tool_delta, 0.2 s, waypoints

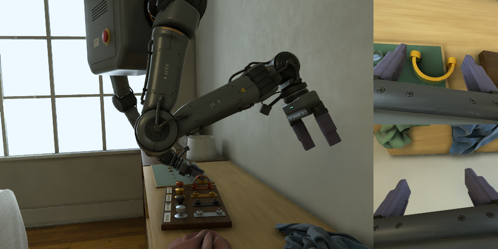R 329 121 714, 39 90 -20, -15 27 95, 94. L 66 403 1467, 88 48 1, 1 -1 -100, 94. Base. Camera 448, 0 9 100, 100 3 0

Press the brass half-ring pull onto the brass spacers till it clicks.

R500500500499500500500 L492500508499499500500 B500500500
